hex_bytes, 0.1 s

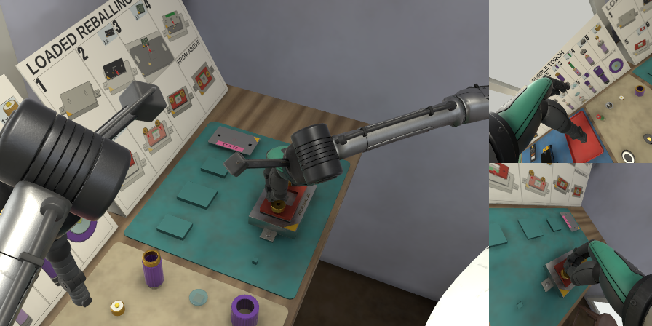R 75 635 595, -1 100 0, -14 0 99, 0, tips 25 53 117, 23 59 125, 5 57 124, -10 43 56, -22 42 51. L -186 406 288, 0 100 0, 87 0 -48, 96, tips 15 12 123, 21 -106 124, 4 -106 125, -13 -107 122, -28 -104 102. Base. Camera 1508, 2 68 73, 100 -3 0

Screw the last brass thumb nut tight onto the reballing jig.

800800800800800800FEC7F27CD81D80081C80F802812811800800800800800800800800800800800800000800800800800800800800800800800800800800800800800800800
